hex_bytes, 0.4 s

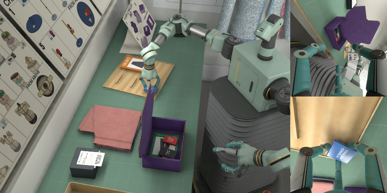R -3 1248 1476, 0 100 0, 81 0 -58, 53, tips 0 -31 146, 31 17 146, -32 18 146. L 287 1044 822, -65 53 55, -70 -70 -15, 80, tips 0 48 147, 41 -24 147, -41 -24 147. Base. Camera 1286, -2 67 75, 100 2 0

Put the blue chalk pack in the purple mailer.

656B7B672800800800BBB8008008007F280480080C8018007FD7FE7FD800800800706800800800800800800800800800800800800
